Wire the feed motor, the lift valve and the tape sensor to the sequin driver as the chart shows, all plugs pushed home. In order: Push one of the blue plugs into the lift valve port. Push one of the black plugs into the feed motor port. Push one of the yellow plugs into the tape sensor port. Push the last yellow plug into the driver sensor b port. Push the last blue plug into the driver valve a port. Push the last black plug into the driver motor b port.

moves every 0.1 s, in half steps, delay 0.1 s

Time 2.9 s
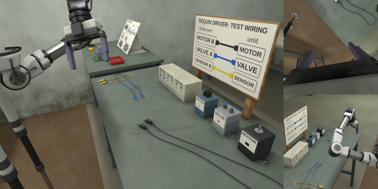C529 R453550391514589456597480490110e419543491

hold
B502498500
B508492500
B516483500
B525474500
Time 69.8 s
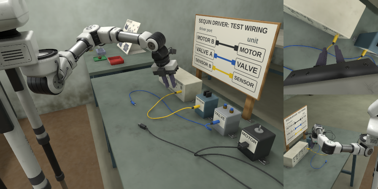C529 R527602449530595508586477455025e433544493

R462500502471410494503
R462502504471410494500
R462502502470410496500
R462504502470410496500
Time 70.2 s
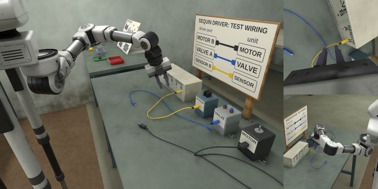C529 R519602449529595507593470519025e426542495

R462504502470410496504
R462504502470410497500
R462504502470410497506
R462504502467410499500
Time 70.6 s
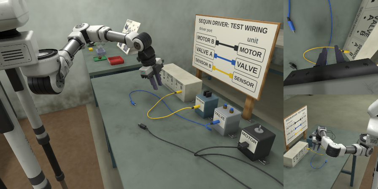C529 R511602450528596505561478576029e419542496

R463504500466412501500e462508508
R463504500466412503500e462510508
R463506500465412505500
R463506500465412507500
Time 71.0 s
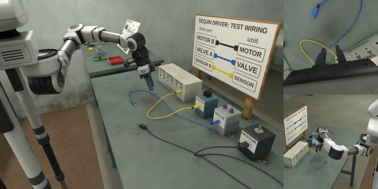C529 R504603450526597500504499600031e412543498

R463506500464412508503
R465508500466412511500
R463510498465414513500
R463510498466414515500
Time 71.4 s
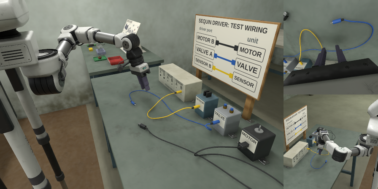C529 R496605450524597491445521581031e403543498

R465512498466414517500
R466514501467414520500
R466518501467414520500
R469520499469414522500
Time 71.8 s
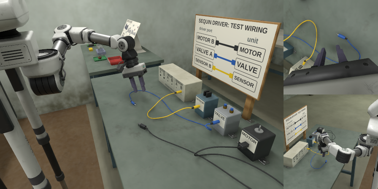C529 R489607449521596481408526528034e395542498

R471524498470414525500
R475526499474414526500
R479530500476420524500e483486493
R484526499485450516500
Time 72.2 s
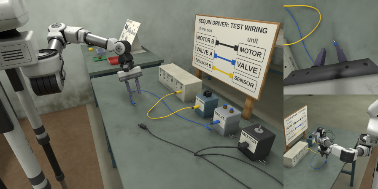C529 R483612449519594473407509466034e389539496

R487522501494480507500
R492514500
hold
R500500500
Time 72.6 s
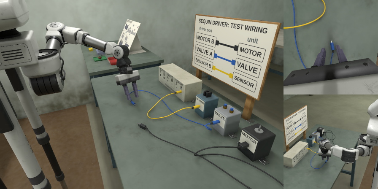C529 R480616449519594471417500445034e387538495

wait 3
R501502498500500500494
R501504498
R501506496500502500493
R499508496
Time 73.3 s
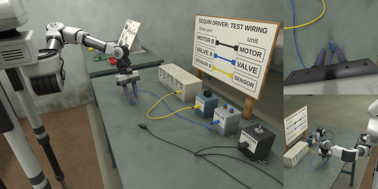C529 R480616449519594471416500445034e387538496

R500510494500502500500
R500510494500502500500
R499510496
R499512498
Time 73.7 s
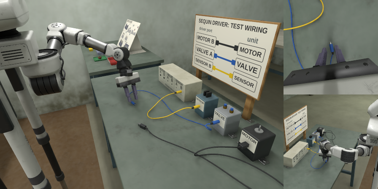C529 R480618447518594471415500447027e388539496

R501512498
R501512498
R500510500
R500510500
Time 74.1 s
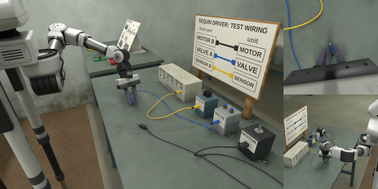C529 R480621447518594471415500447027e389540496

R500508500
R500506500
R500504500
R500500500
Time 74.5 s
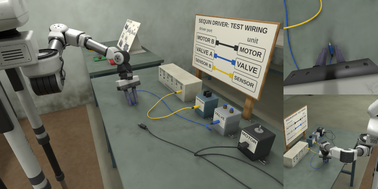C529 R480622447518594471415500447027e389540497

hold
hold
hold
hold
hold
R500500500500500500473
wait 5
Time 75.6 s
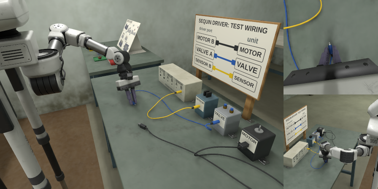C529 R480622447518594471415500447011e389540497

hold
hold
R503480503502508499500
R507460504506518493500
R510456507513544485500
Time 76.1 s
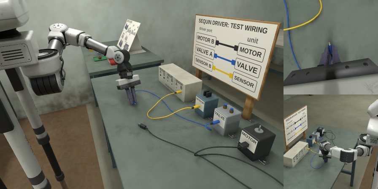C529 R481620447518594471414501450011e389540496

R510466507521568479500
R512472510526582476500
R512474510530586475500
R516474511530586475500
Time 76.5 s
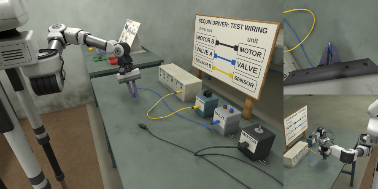C529 R483613449520595476402519496011e389541497

R517478513531586478500
R520480516532586482500e517514507
R522482517534586485500
R524486517534586485500
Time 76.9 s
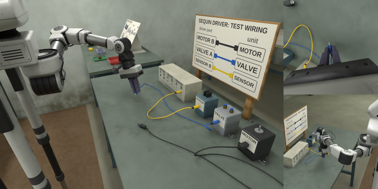C529 R486608452522596485422527557011e391543498

R526488520535586487500
R525490522534586489500
R526492520536586492500
R526494520535586493500
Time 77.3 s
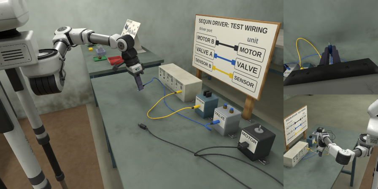C529 R492606456525597495472512595011e395544499

R527496520535588495500
R527496520532588497500
R526498520532588499500
R526498518532588499500
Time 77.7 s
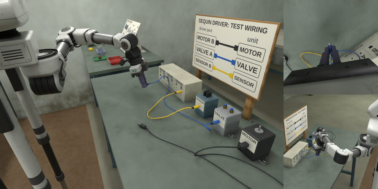C529 R497605460527596502532489594011e400545499

R526500518531588501500
R528500518530588503500
R528500518530588503500
R528500518530590503500
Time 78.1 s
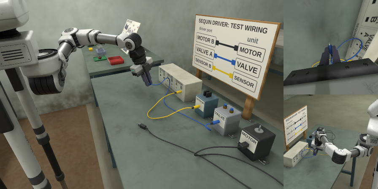C529 R503605464529596505580473553011e403547499

R526500518530590504500
R527500516530588504500
R529500517530588504500
R529502517532588505500
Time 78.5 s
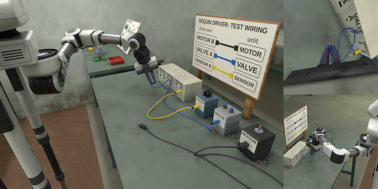C529 R508605467530595507595470491011e407548500

R529502517531590507500
R529502515531588507500
R529502515534588506500
R530504513534586506500
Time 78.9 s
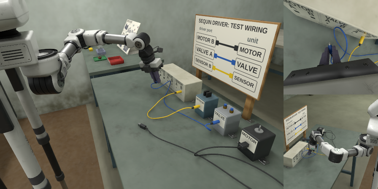C529 R514605471531595509571483432011e411548499

R529504515531578507500
R528504512522548504500
R523504509510520501500
R513502504
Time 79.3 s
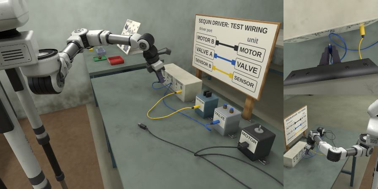C529 R520606474533594512534500406011e416548499

hold
hold
hold
hold
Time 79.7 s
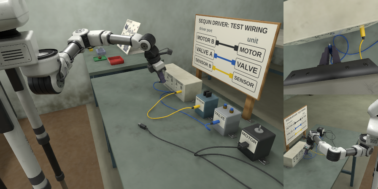C529 R521606474533594512534500406011e417548499

hold
R499504510
R498510522499500502500
R498516535
R499518539
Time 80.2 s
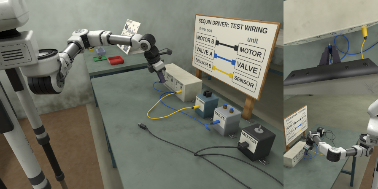C529 R521607476533594512534500406011e416549499

R505518535
R508516521500498500500
R509510511
R507506504
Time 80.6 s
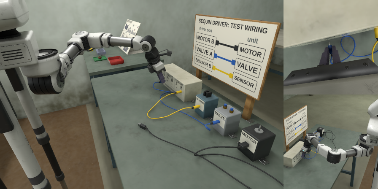C529 R521611482532594512534500406011e415551500

hold
hold
hold
R504500501
R508500502
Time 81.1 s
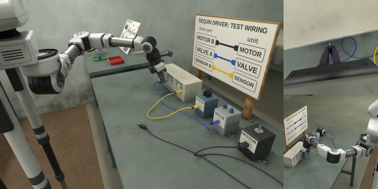C529 R522612483532594512534500406011e416552500

R510500503
R511500505
R513500504
R515500506
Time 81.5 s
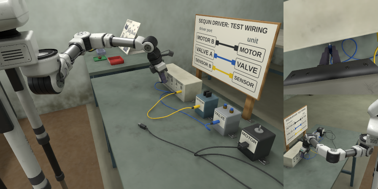C529 R524611483532594512534500406011e418552499

R515500506
R519500507
R521502508
R521500508
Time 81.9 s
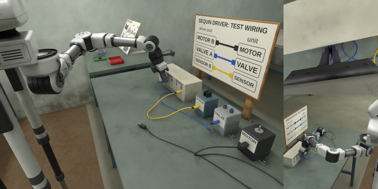C529 R525611484531594512534500406011e420552499

R502502501501500498500
hold
hold
hold
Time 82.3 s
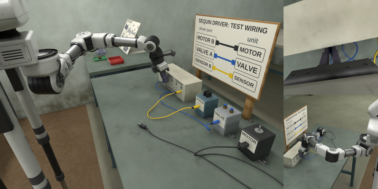C529 R526611484531594512534501406011e420552499

hold
hold
R500500500
hold
hold
hold
R500500500500500500514
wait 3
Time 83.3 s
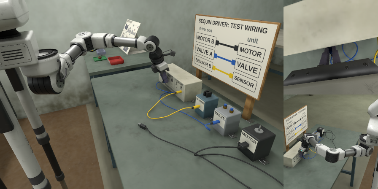C529 R526611484531594512534500406011e420552499

hold
hold
hold
hold
R491476493
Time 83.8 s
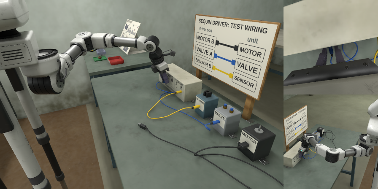C529 R526611484531594512534500406025e420552499

R482452482499494498500
R468442451491466495500
R461452418483438495500
R459474395475422493500
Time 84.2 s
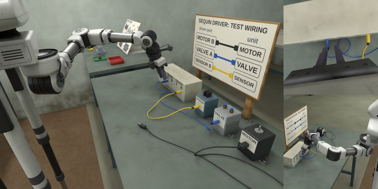C529 R521603477531594513548496412025e417548499

R462492385472420490497
R463502381470420489500
R464506379472420490500
R464506379475418493500
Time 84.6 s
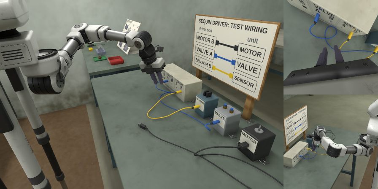C529 R513601455531594512586478453022e418541497

R463506381480416496500e574502480
R460506385489416501500e599500466
R460508386498416506497e625506450
R459506390507416506500e634488426
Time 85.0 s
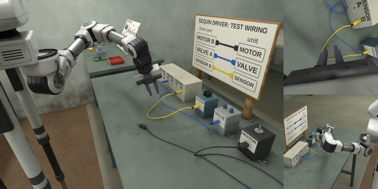C529 R505602431524595518596474510019e432539492

R459506390513414506500
R459514395516414501500
R461526397518418497500
R466542415516432494500
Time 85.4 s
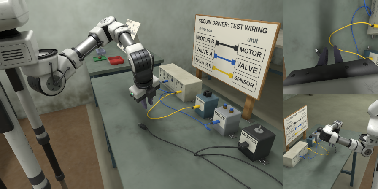C529 R497605409505593536575473560019e459534474

R475550435510448493500
R484544460506470493500
R493530479
R498514493
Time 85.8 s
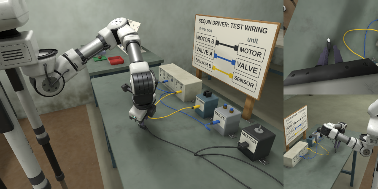C529 R492613398496590543552465578019e473535457

hold
hold
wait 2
R495502505500508500500
R490502507498516499500
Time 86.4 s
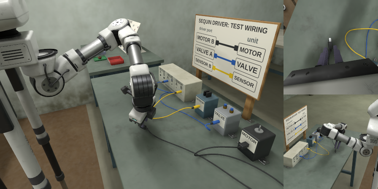C529 R492614397496590543552465578019e474535456

R490508507498520499500
R495512505500520500500
hold
R500504500500506500500
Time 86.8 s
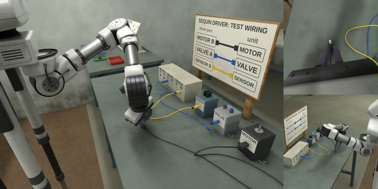C529 R491616398502591542561465571019e473536458

hold
hold
hold
R500504500
R500508500
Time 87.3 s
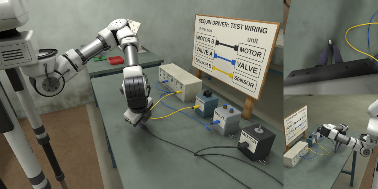C529 R491616398503591542563465570019e473536458

R500512500
R500512500
R500510500
R500508500
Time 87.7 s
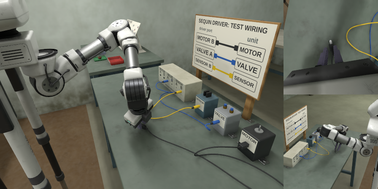C529 R491618398503591542563465570019e474537458

R500506500
R500506500
hold
R500500500
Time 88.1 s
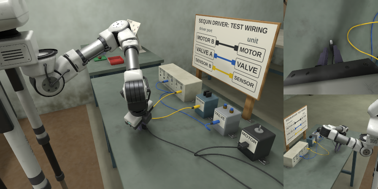C529 R491620398503591542563465570019e474537458

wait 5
R500502500
R499504502
R503504505
R508504509
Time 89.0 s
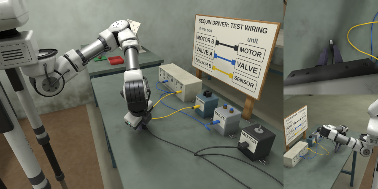C529 R491620398503591542563465570019e474537458

R511506512
R509508511
R507508510
R506506508
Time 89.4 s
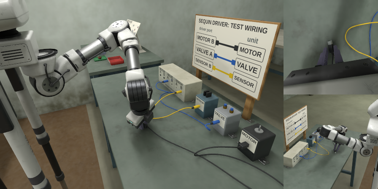C529 R492620400503590543563465570019e473538459

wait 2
R500500500
R500500500500500500497
R500500500500500500506
hold
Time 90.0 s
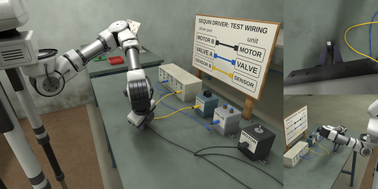C529 R493621401503591542563465570019e473538460

hold
hold
hold
R500502500495500505500
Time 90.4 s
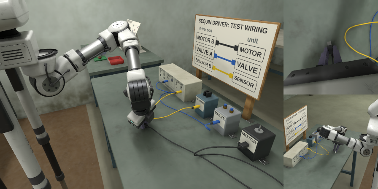C529 R493621401503591542563466570016e473538460

R501504502486500513500
R501506504478500519500
R501506504473498523500
R501504504473498523500
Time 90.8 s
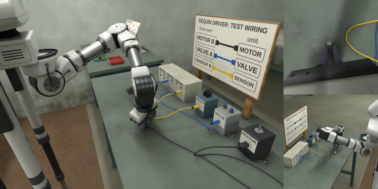C529 R493622402492595530565482573016e470543467

R501506502474500524500
R499504502482502518500
R500504500491500510500
R500502500498500501500
